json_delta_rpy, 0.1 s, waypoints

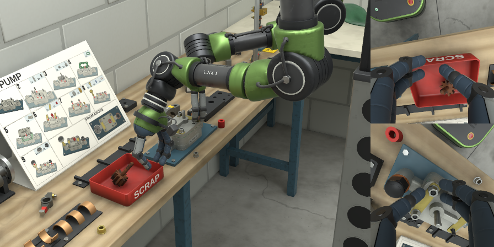R 415 -39 882, 0 0 -100, -62 78 0, 20, tips 0 -19 145, 12 18 146, -12 18 147. L 372 255 892, 0 0 -100, 27 96 0, 20, tips 0 19 145, 12 -18 147, -12 -18 146. Base. Camera -284 1150 1578, 47 -75 -47, -86 -51 -3

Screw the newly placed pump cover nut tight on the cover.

{"right": {"position": {"x": -0.9, "y": -0.3, "z": -0.6}, "rotation": {"roll": -0.1, "pitch": 0.0, "yaw": 0.3}, "grip": 0.09, "thumb": {"thumb_x": 0.0, "thumb_y": 9.0, "thumb_z": 0.0}, "index": {"index_x": 0.0, "index_y": -8.0, "index_z": 1.0}, "middle": {"middle_x": 0.0, "middle_y": -9.0, "middle_z": 0.0}}, "left": {"position": {"x": 0.1, "y": 0.6, "z": -0.3}, "rotation": {"roll": 0.2, "pitch": -0.4, "yaw": -0.2}, "grip": 0.15, "thumb": {"thumb_x": 0.0, "thumb_y": 0.1, "thumb_z": -0.8}, "index": {"index_x": 0.0, "index_y": -0.7, "index_z": 0.1}, "middle": {"middle_x": 0.0, "middle_y": -0.8, "middle_z": 0.5}}, "base": {"forward": 0.2, "left": -0.1, "turn_left": 0.0}}
